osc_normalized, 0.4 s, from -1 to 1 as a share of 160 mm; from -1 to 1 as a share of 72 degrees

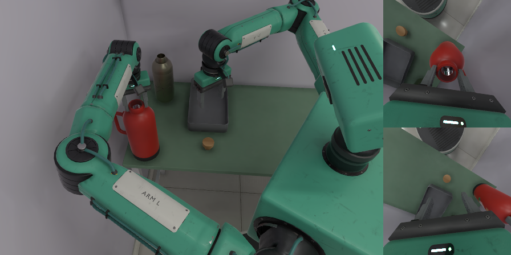R 458 -197 276, 0 1 -100, 36 93 1, 72. L 659 -45 260, 0 0 -100, 63 78 0, 53. Base. Camera 113 408 957, 37 -53 -77, -82 -57 -1

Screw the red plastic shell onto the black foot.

[0.000, 0.000, 0.000, 0.000, 0.000, 0.000, -0.31, -0.003, -0.003, -0.014, 0.000, -0.002, -0.627, 0.27, 0.000, 0.000, 0.000]
